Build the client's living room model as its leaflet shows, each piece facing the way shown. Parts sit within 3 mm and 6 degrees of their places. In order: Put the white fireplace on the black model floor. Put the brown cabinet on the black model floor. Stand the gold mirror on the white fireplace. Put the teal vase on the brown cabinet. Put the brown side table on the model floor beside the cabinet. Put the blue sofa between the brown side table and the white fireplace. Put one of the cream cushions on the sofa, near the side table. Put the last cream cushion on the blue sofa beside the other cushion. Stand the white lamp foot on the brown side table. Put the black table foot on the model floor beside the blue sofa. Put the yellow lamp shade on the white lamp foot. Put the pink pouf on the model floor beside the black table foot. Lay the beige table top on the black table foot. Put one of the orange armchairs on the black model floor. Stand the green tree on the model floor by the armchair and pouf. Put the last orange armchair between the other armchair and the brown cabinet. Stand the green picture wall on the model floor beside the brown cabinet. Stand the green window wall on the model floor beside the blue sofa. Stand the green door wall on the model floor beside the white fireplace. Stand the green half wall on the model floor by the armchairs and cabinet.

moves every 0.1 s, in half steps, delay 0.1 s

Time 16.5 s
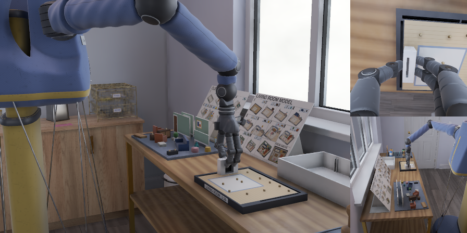C510 R547610610502600497540497409021t500478676i515521678m485521678e485471540

hold
Rt500510496i500492497m500492497
Rt500503499i500497499m500497499
Rt500499500i500501500m500501500
Rt500498500i500502500m500502500
Rt500497500i500503500m500503500
Rt500497500
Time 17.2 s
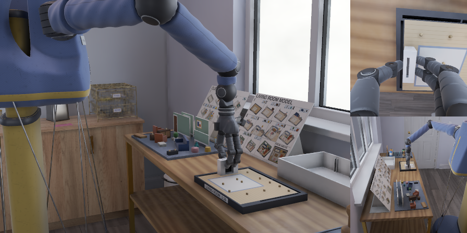C510 R547610610502600497540497409025t500476676i515524678m485524678e485471540

Ri500502500
hold
R498492502t500499500m500501500
R498472502t500499500i500501500
R496450504t500496500i500504500m500504500
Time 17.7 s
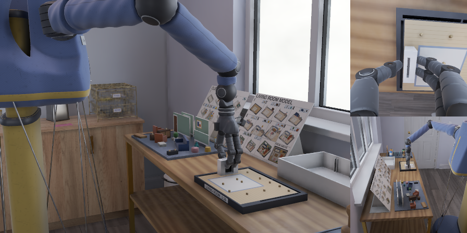C510 R547610610502600497540497409029t500474676i515526678m485525678e485471540

R491440516
R484444535500498500500
R471464575500496500500e525484525
R455488608500494500500t500499501e546492548
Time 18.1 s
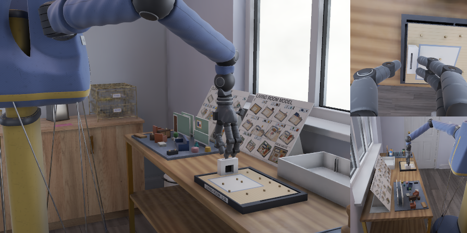C510 R545599614502600498541497409036t500470676i515529678m485529678e484467539

R451498626498494502500e561498567
R446498628500494502500e561506573
R447496624500494500500e559502575
R447498622500494500500e559502579
